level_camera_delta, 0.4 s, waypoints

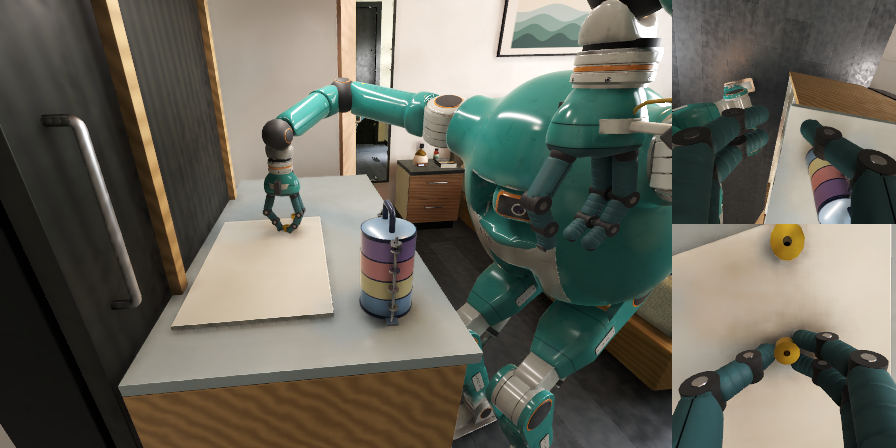R -142 355 791, -1 100 1, 99 1 -12, 12, tips 0 -15 145, 12 15 147, -12 13 146. L 246 161 320, 0 100 -1, -97 0 -23, 27, tips 0 23 146, 12 -21 147, -12 -21 147. Base. Camera 1077, -1 41 91, 100 2 0

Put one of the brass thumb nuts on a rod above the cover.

R509431487500500500488t500507497i500493497m500496498 L500500500500500500499t500500499i500500500m500500500 B500500500
